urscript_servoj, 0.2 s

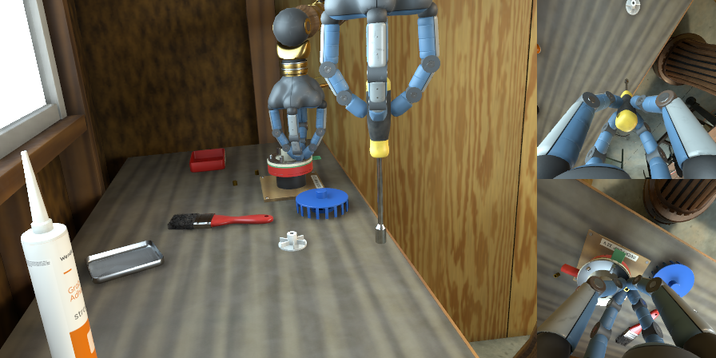R joints 60 70 -103 110 67 -85 -12, 607 -274 1046, 0 0 -100, 41 91 0, 7, tips 0 -13 179, 13 0 179, 0 13 180, -12 0 179. L joints 55 100 -98 116 95 -78 127, 617 249 1249, 0 0 -100, -38 -92 0, 26, tips 0 23 177, 22 0 178, 1 -23 178, -21 0 177. Torso joints 565. Base. Camera 863 868 1383, -14 -94 -32, -98 18 -9
servoj([1.0427, 1.2267, -1.7977, 1.9180, 1.1672, -1.4805, -0.2138]) # right
rq_move(246) # right
set_thumb([0.000, -0.013, 0.179]) # right
set_index([0.013, 0.000, 0.179]) # right
set_middle([0.000, 0.013, 0.180]) # right
set_ring([-0.012, 0.000, 0.179]) # right
servoj([0.9556, 1.7486, -1.7169, 2.0166, 1.6651, -1.3582, 2.2153]) # left
rq_move(221) # left
set_thumb([0.000, 0.023, 0.177]) # left
set_index([0.022, 0.000, 0.178]) # left
set_middle([0.001, -0.023, 0.178]) # left
set_ring([-0.021, 0.000, 0.177]) # left
set_torso([0.565])
set_base([0.000, 0.000, 0.0000])

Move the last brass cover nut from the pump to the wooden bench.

servoj([1.0388, 1.2418, -1.8061, 1.9188, 1.1792, -1.4684, -0.3255]) # right
rq_move(255) # right
set_thumb([0.000, -0.006, 0.175]) # right
set_index([0.002, 0.000, 0.174]) # right
set_middle([0.000, 0.002, 0.174]) # right
set_ring([-0.003, 0.000, 0.174]) # right
rq_move(240) # left
set_thumb([0.000, 0.007, 0.168]) # left
set_index([0.006, -0.003, 0.170]) # left
set_middle([0.002, 0.001, 0.164]) # left
set_ring([-0.005, 0.000, 0.169]) # left
set_base([0.000, 0.000, 0.0002])
